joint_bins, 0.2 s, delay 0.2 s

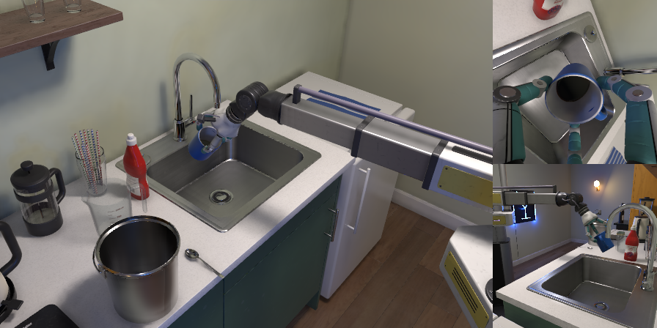R joints -50 155 186 0 -51 63, 650 718 177, 40 48 -78, 91 -29 29, 72, tips 0 -44 146, 37 21 146, -40 22 146. Torso joints 800. Camera -567 734 973, 80 -9 -59, -9 -100 3

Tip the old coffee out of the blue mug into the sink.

128 127 127 128 132 127 103 128 128 128 128 128 128 128 128 128 128
